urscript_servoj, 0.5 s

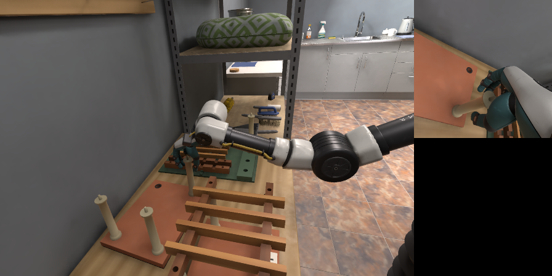R joints 55 4 54 -11 -71 19, 699 -314 150, 1 -3 -100, 93 -38 1, 39, tips 15 20 124, 24 74 126, 6 74 126, -10 40 66, -21 39 59. Torso joints 353. Base. Camera 494 277 583, 19 -86 -47, -98 -17 -9
servoj([0.9653, 0.0734, 0.9351, -0.1924, -1.2475, 0.3373])
rq_move(152)
set_thumb([0.015, 0.020, 0.124])
set_index([0.024, 0.074, 0.126])
set_middle([0.006, 0.074, 0.126])
set_ring([-0.010, 0.040, 0.066])
set_little([-0.021, 0.039, 0.059])
set_torso([0.353])
set_base([0.000, 0.000, 0.0000])

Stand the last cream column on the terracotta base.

servoj([0.9995, 0.1242, 1.0731, -0.1366, -1.4116, 0.2778])
rq_move(135)
set_thumb([0.015, 0.017, 0.124])
set_index([0.024, 0.077, 0.125])
set_middle([0.006, 0.077, 0.126])
set_base([0.000, 0.000, -0.0005])
